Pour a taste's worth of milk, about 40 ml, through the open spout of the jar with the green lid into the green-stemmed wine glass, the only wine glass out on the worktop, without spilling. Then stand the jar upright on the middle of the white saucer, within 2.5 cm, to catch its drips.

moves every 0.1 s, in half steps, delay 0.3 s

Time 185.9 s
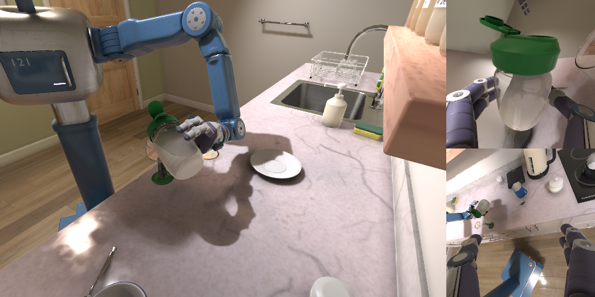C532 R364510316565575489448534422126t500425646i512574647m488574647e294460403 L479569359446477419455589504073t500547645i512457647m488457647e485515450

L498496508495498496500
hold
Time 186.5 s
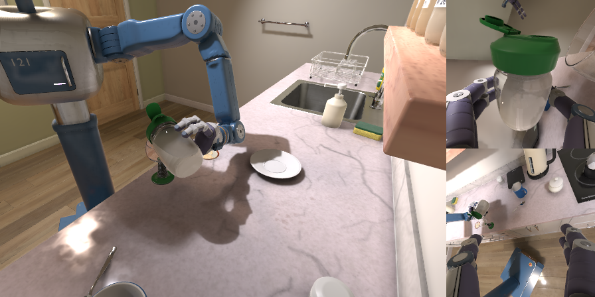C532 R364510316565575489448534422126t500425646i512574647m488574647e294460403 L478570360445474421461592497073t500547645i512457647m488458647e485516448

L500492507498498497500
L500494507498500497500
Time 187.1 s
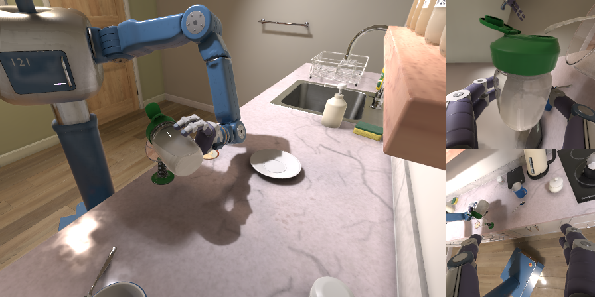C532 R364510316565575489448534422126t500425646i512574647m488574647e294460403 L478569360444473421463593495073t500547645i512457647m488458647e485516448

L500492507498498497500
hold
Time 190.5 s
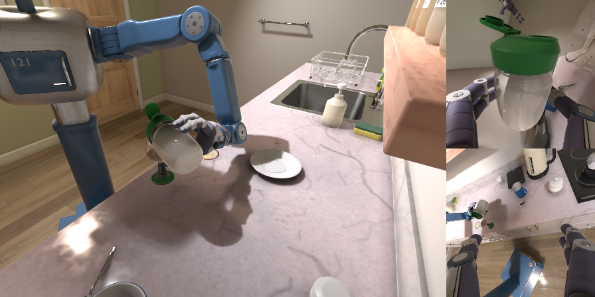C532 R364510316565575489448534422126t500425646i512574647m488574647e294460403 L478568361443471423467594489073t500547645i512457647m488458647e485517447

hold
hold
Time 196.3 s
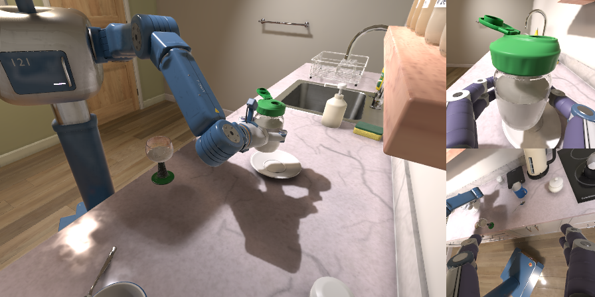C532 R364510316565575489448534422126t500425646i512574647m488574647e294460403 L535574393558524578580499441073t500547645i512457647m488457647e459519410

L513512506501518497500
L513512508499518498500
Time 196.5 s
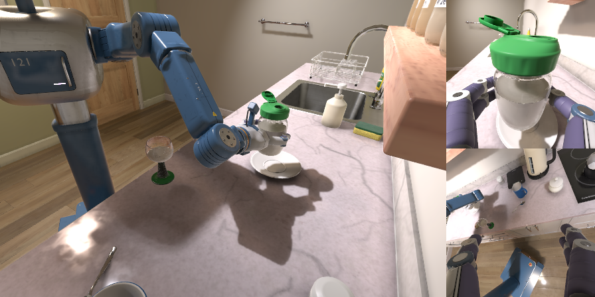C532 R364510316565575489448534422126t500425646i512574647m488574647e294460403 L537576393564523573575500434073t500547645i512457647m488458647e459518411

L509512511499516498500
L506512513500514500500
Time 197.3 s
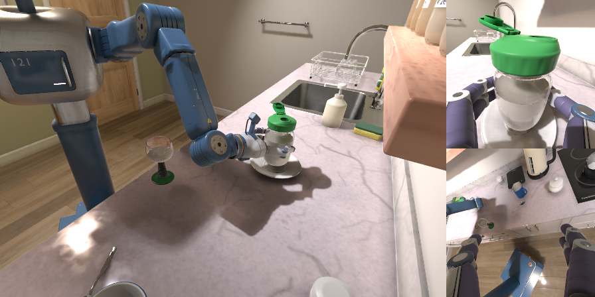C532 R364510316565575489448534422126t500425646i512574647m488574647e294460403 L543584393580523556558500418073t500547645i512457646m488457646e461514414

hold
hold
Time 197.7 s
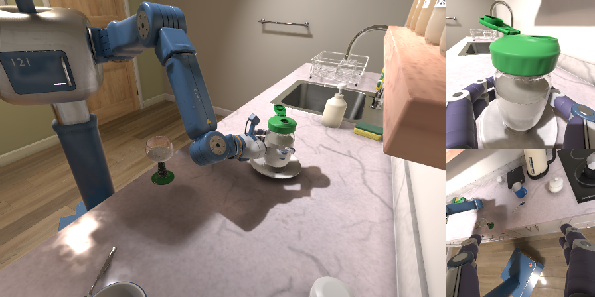C532 R364510316565575489448534422126t500425646i512574647m488574647e294460403 L543585393581523554555499417073t500547645i512457646m488457646e462514415

hold
L496494505
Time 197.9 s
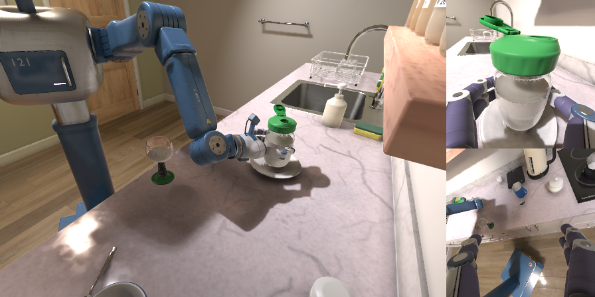C532 R364510316565575489448534422126t500425646i512574647m488574647e294460403 L543585393581523554555499417073t500547645i512457646m488457647e462513415

hold
hold
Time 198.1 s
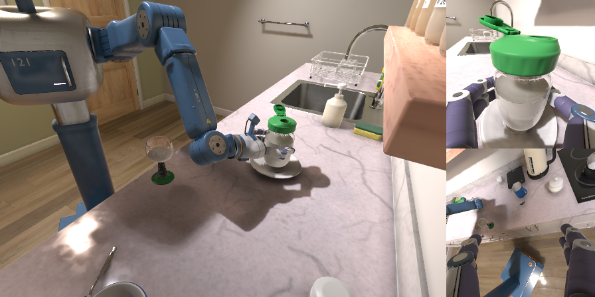C532 R364510316565575489448534422126t500425646i512574647m488574647e294460403 L543585393581523554555499417073t500547645i512457646m488457646e462513415

hold
L496502508503500501500
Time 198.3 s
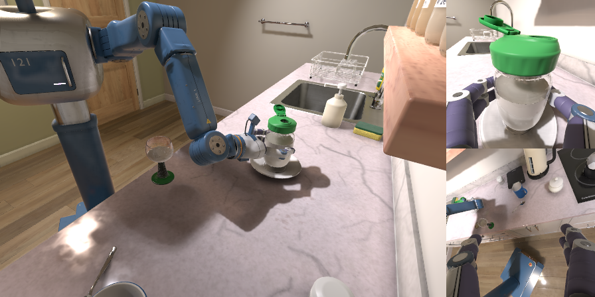C532 R364510316565575489448534422126t500425646i512574647m488574647e294460403 L543585393581523554555499417073t500547645i512457646m488457646e462514415

L496510508502500503500
L496514508
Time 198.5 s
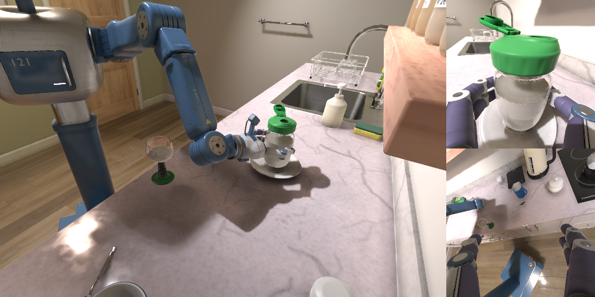C532 R364510316565575489448534422126t500425646i512574647m488574647e294460403 L543585393581523554555499417073t500547645i512457646m488457646e462514415

L497512507
L497508507502500499500
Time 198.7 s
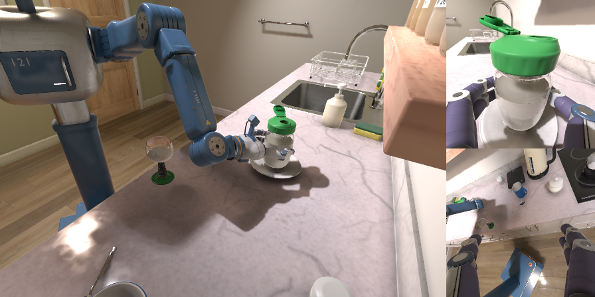C532 R364510316565575489448534422126t500425646i512574647m488574647e294460403 L543586393581523554555501417073t500547645i512457646m488457646e462514414

L496504508
L496498508500500500500
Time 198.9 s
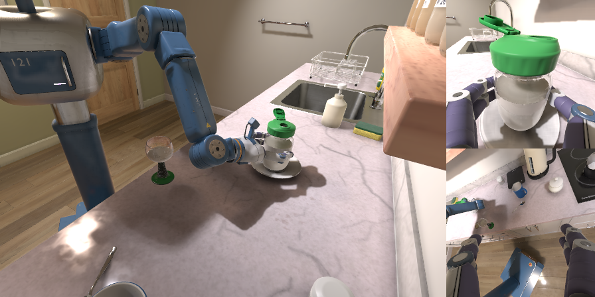C532 R364510316565575489448534422126t500425646i512574647m488574647e294460403 L543588393581524554555501417073t500547645i512457646m488457646e462515414

hold
hold
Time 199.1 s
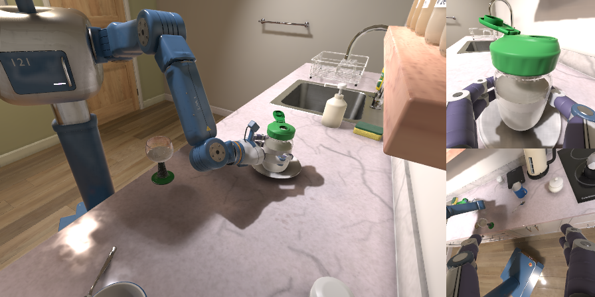C532 R364510316565575489448534422126t500425646i512574647m488574647e294460403 L543590393581523554555502417073t500547645i512457646m488457646e462517414

hold
L497498507t500483499i500513499m500513499
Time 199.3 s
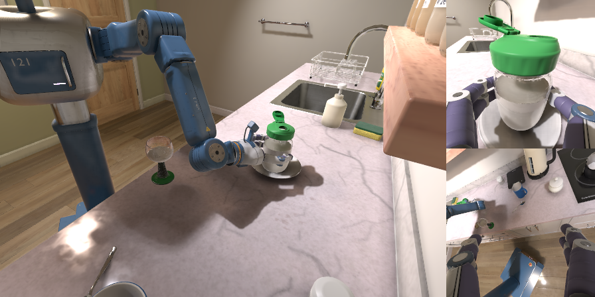C532 R364510316565575489448534422126t500425646i512574647m488574647e294460403 L543590393581524554555501417073t500547645i512457646m488458646e462517413

Lt500501500i500501500m500501500
Lt500502500i500498500m500498500
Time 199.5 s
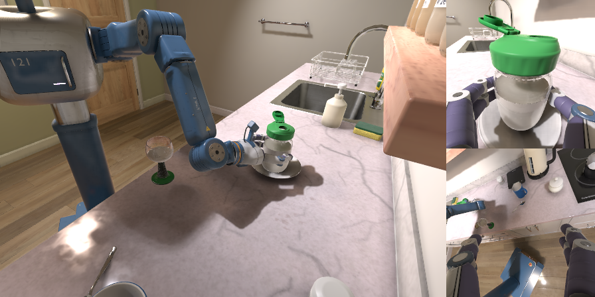C532 R364510316565575489448534422126t500425646i512574647m488574647e294460403 L543590393581524554555501417073t500547645i512457646m488458646e462517413

Lt500504500i500496500m500496500
Lt500504500i500494500m500493500
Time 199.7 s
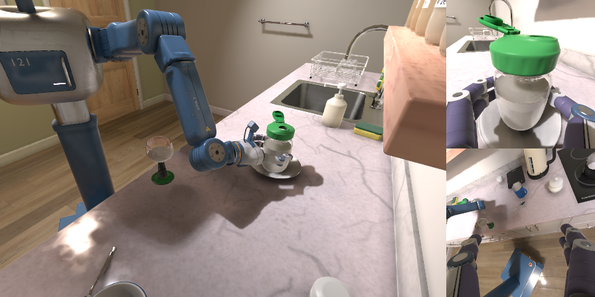C532 R364510316565575489448534422126t500425646i512574647m488574647e294460403 L543590393581524554555501417073t500547645i512456646m488457647e462517413

Li500494500
Lt500501500i500497500
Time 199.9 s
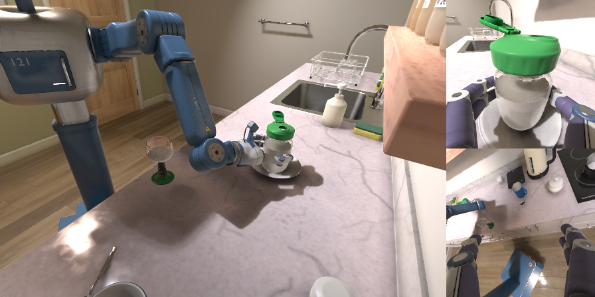C532 R364510316565575489448534422126t500425646i512574647m488574647e294460403 L543590393581524554555501417077t500550645i512455647m488456647e462517413

Lt500499500
L492492503t500501500i500497500m500497500
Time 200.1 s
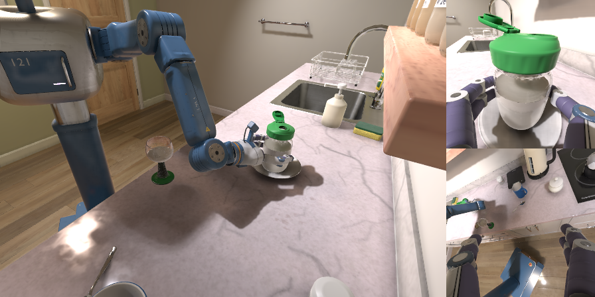C532 R364510316565575489448534422126t500425646i512574647m488574647e294460403 L543590393581524554555501417081t500551645i512453647m488454647e462517413

L483490497
L469484487t500505500i500495500m500495500
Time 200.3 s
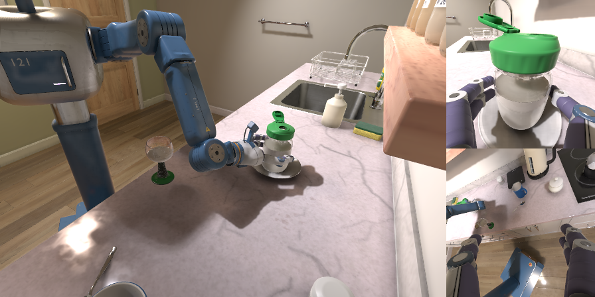C532 R364510316565575489448534422126t500425646i512574647m488574647e294460403 L543590393581524554555502417086t500553645i512450647m488450647e462517413

L453478476i500496500
L440470468t500506500i500494500m500494500
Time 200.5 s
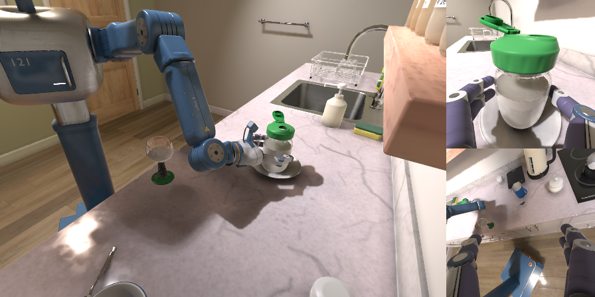C532 R364510316565575489448534422126t500425646i512574647m488574647e294460403 L542590393581524554555502417087t500553645i512449647m488449647e462517413

L431462462
L434460462t500506500i500494500m500494500
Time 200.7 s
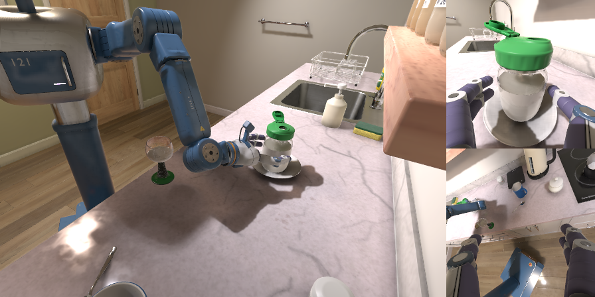C532 R364510316565575489448534422126t500425646i512574647m488574647e294460403 L539588390581524554555502417091t500555645i512446647m488446647e460516412

L444466470t500504500
L461474481t500506500i500494500m500494500
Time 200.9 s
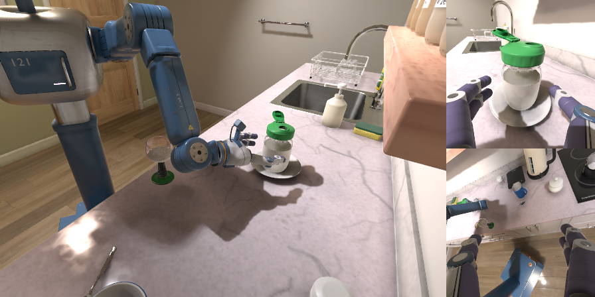C532 R364510316565575489448534422126t500425646i512574647m488574647e294460403 L532585386581524554555501417097t500558645i512443647m488444647e456514410

L477484491t500504500
L489490498
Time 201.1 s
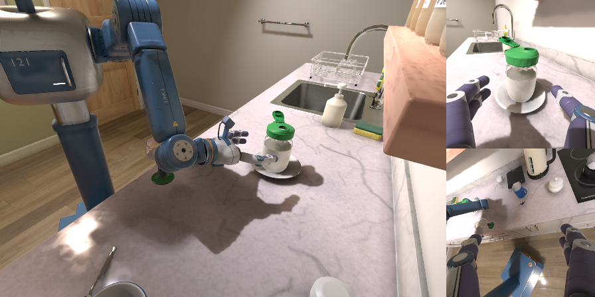C532 R364510316565575489448534422126t500425646i512574647m488574647e294460403 L525581381581524554555501417103t500561645i512440647m488441647e450511407

hold
hold
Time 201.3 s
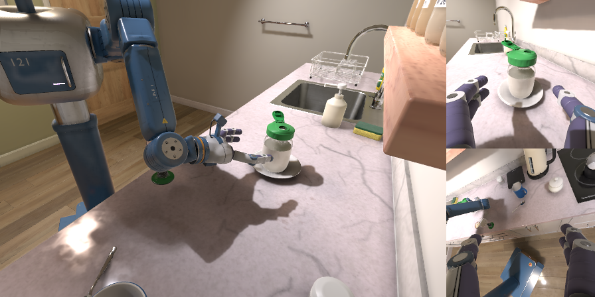C532 R364510316565575489448534422126t500425646i512574647m488574647e294460403 L521579379581524554555502417109t500564645i512437647m488438647e447509406

hold
hold
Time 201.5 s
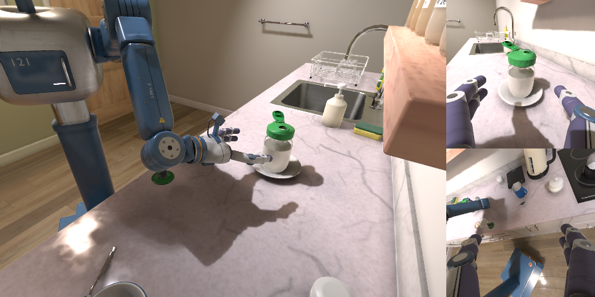C532 R364510316565575489448534422126t500425646i512574647m488574647e294460403 L521579378581524554555502417113t500566645i512436647m488436647e446509406

hold
L501498504
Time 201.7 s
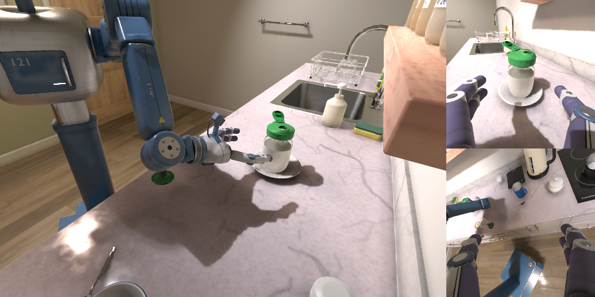C532 R364510316565575489448534422126t500425646i512574647m488574647e294460403 L521579378581524554555502417113t500566645i512435647m488436647e446509405

L501500504
hold
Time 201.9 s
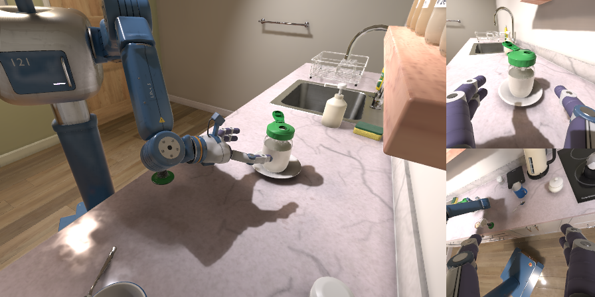C532 R364510316565575489448534422126t500425646i512574647m488574647e294460403 L521579378581524554555502417113t500566645i512435647m488436647e446509406

hold
hold
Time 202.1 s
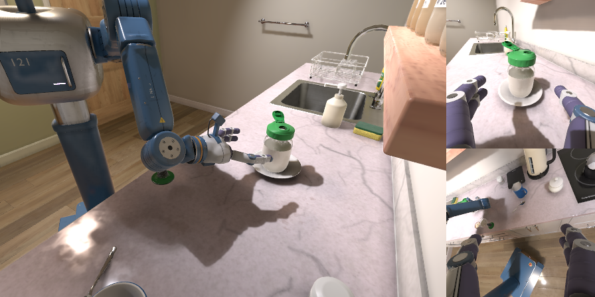C532 R364510316565575489448534422126t500425646i512574647m488574647e294460403 L521579378581524554555502417113t500566645i512435647m488436647e446509405

hold
hold
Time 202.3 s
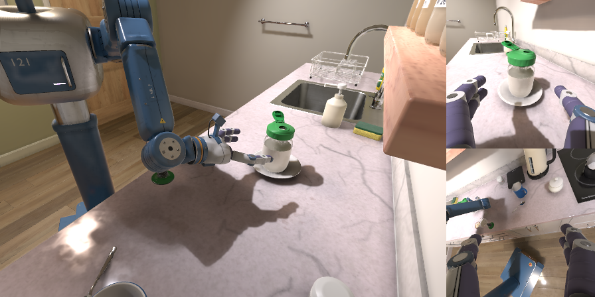C532 R364510316565575489448534422126t500425646i512574647m488574647e294460403 L521579378581524554555502417113t500566645i512435647m488436647e446509405

L499496506
hold
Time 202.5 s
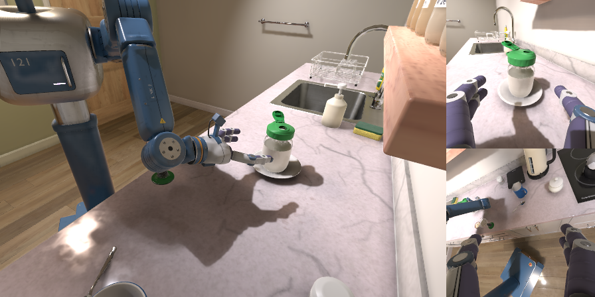C532 R364510316565575489448534422126t500425646i512574647m488574647e294460403 L521579378581524554555502417113t500566645i512435647m488436647e446509405

hold
hold
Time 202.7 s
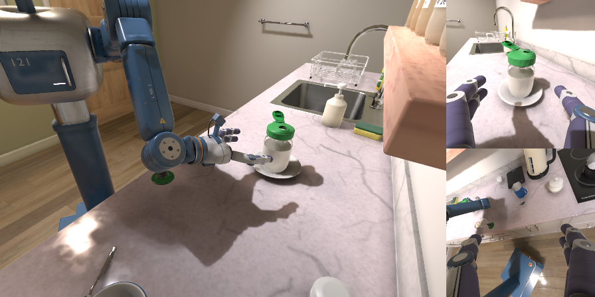C532 R364510316565575489448534422126t500425646i512574647m488574647e294460403 L521579378581524554555502417113t500566645i512435647m488436647e446509405

hold
hold
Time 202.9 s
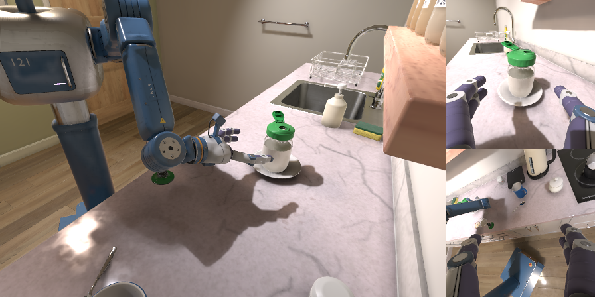C532 R364510316565575489448534422126t500425646i512574647m488574647e294460403 L521579378581524554555502417113t500566645i512435647m488436647e446509405

hold
hold
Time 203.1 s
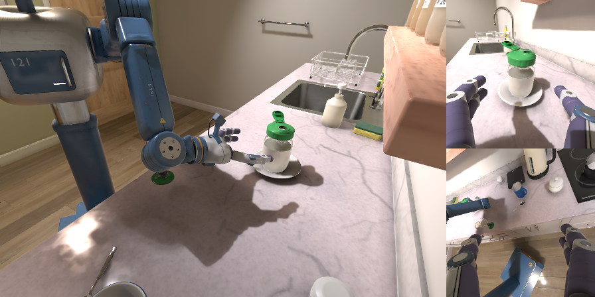C532 R364510316565575489448534422126t500425646i512574647m488574647e294460403 L521579378581524554555502417113t500566645i512435647m488436647e446509405

hold
hold
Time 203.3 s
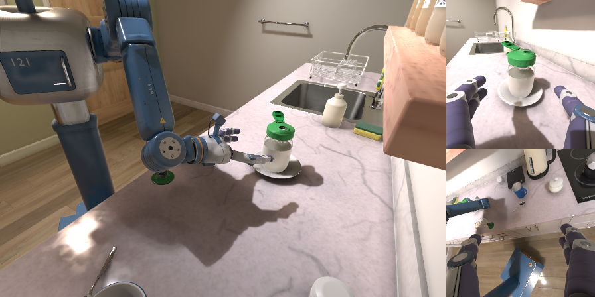C532 R364510316565575489448534422126t500425646i512574647m488574647e294460403 L521579378581524554555502417113t500566645i512435647m488436647e446509405

hold
hold
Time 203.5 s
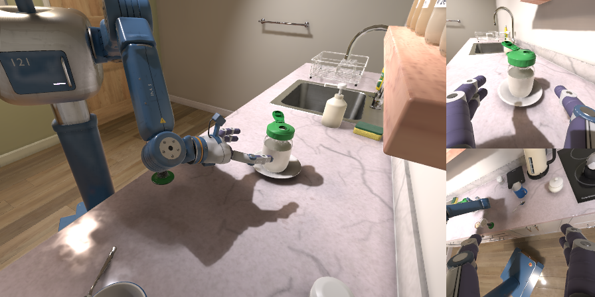C532 R364510316565575489448534422126t500425646i512574647m488574647e294460403 L521579378581524554555502417113t500566645i512435647m488436647e446509405

done
